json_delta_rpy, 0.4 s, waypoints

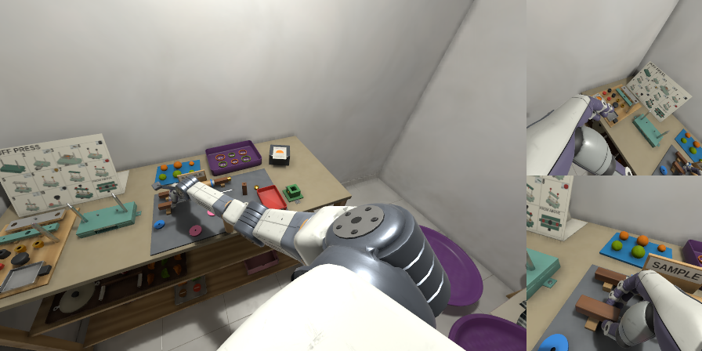R 772 -208 55, 22 41 -88, 88 -48 0, 17, tips 15 30 124, 24 62 125, 6 62 125, -10 41 58, -21 41 52. L 541 297 466, 39 -71 -58, -79 -58 18, 96, tips 15 12 123, 21 -106 124, 4 -106 125, -13 -107 122, -28 -104 102. Base. Head -49 42. Camera 106 -62 724, 49 -56 -67, -75 -66 0

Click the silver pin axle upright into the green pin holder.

{"right": {"position": {"x": -43.5, "y": -53.6, "z": 39.6}, "rotation": {"roll": -9.5, "pitch": 5.2, "yaw": -0.3}, "grip": 0.02, "thumb": {"thumb_x": 1.9, "thumb_y": 20.3, "thumb_z": -6.8}, "index": {"index_x": -1.5, "index_y": -9.9, "index_z": -3.2}, "middle": {"middle_x": -0.2, "middle_y": -10.8, "middle_z": -5.0}, "ring": {"ring_x": -1.0, "ring_y": 0.9, "ring_z": -1.9}, "little": {"little_x": 0.3, "little_y": 0.1, "little_z": -0.2}}, "left": {"position": {"x": -0.5, "y": -0.2, "z": 0.3}}, "base": {"forward": -0.2, "left": 0.1, "turn_left": 0.0}}
